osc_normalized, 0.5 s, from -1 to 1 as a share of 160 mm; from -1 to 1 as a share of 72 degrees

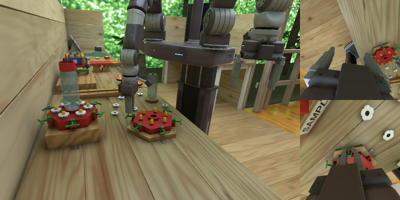R 384 10 76, 0 0 -100, -80 -60 0, 24. L 236 424 266, 1 0 -100, 57 -82 0, 94. Base. Camera 819 589 405, -64 -67 -37, -73 68 4

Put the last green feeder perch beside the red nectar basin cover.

[0.078, -0.672, 0.055, 0.010, 0.005, -0.138, 0.37, 0.000, -0.002, 0.001, 0.000, 0.000, 0.000, -1.00, 0.000, 0.000, 0.000]
